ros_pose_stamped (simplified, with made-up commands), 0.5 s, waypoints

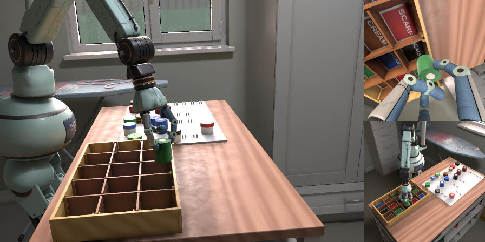R 431 -429 134, 17 -18 -97, 65 -71 25, 42, tips 0 28 103, 26 14 147, -26 14 147. Base. Camera 441 -1333 475, 6 95 -30, 100 -8 -4
pose: {position: {x: 0.4314, y: -0.4287, z: 0.1340}, orientation: {x: 0.924, y: 0.360, z: 0.047, w: 0.118}}
gripper: {position: 0.0422}
thumb: {thumb_x: 0.0000, thumb_y: 0.0283, thumb_z: 0.1025}
index: {index_x: 0.0262, index_y: 0.0140, index_z: 0.1471}
middle: {middle_x: -0.0256, middle_y: 0.0143, middle_z: 0.1473}
base: {forward: 0.0000, left: 0.0000, turn_left: 0.000}

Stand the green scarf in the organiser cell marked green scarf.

pose: {position: {x: 0.4095, y: -0.5034, z: 0.1206}, orientation: {x: 0.913, y: 0.387, z: 0.050, w: 0.119}}
gripper: {position: 0.0404}
thumb: {thumb_x: 0.0000, thumb_y: 0.0283, thumb_z: 0.1028}
index: {index_x: 0.0250, index_y: 0.0138, index_z: 0.1469}
middle: {middle_x: -0.0244, middle_y: 0.0141, middle_z: 0.1471}
